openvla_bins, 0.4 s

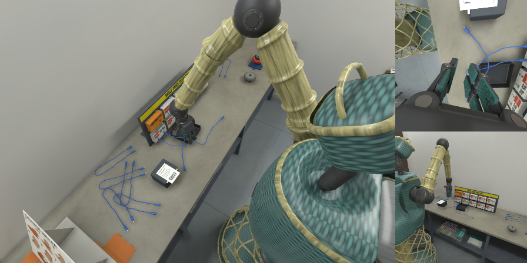R -40 30 1061, 19 58 79, -60 -57 56, 26. Base. Camera 1912, -4 -59 -81

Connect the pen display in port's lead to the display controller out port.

110 166 142 106 52 37 59 128 128 128
